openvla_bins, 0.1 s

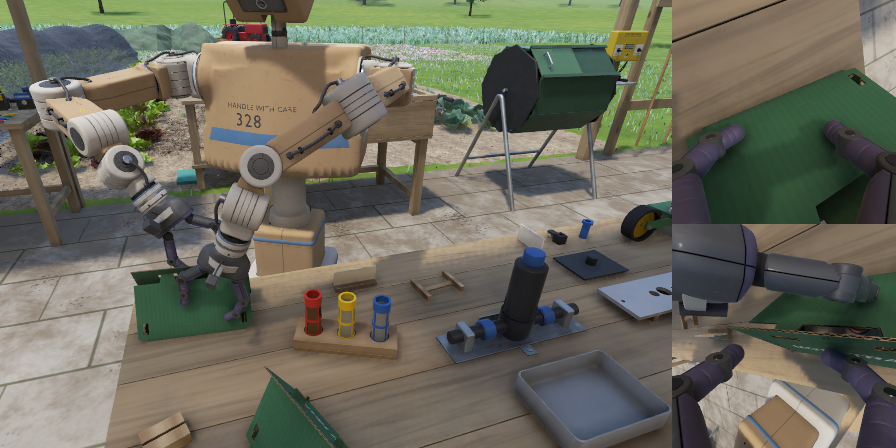R -249 72 796, 60 74 29, -80 57 19, 68, tips 0 -44 145, 0 41 145. L -247 161 769, -41 81 43, -91 -38 -17, 70, tips 0 44 145, 0 -43 145. Base. Camera 553, 1 -89 -46

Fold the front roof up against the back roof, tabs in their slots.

129 131 127 128 128 128 144 128 128 128 128 129 128 128 128 128 128 128 128 142 128 128 128 128 128 128 128 128 128
